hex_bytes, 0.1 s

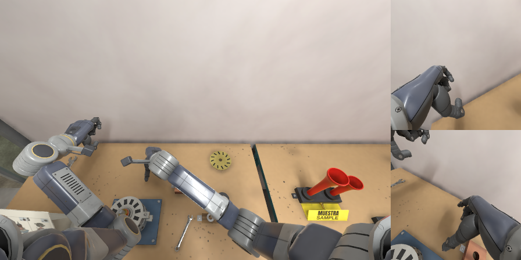R -203 600 308, -39 92 -7, -16 1 99, 72, tips 15 -12 123, 15 105 124, 6 43 74, -10 41 66, -21 39 60. L -385 496 383, 0 92 39, -1 39 -92, 29, tips 16 -16 107, 16 -78 107, 7 -43 74, -10 -40 66, -22 -39 60. Base. Head 0 50. Camera 810, 0 77 64, 100 0 0

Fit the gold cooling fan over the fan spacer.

80080080080080080040E8008008008008008008008008008008008008008008007FE8047FD800800800B22800800800800800800800800800800800800800800800800800800800800
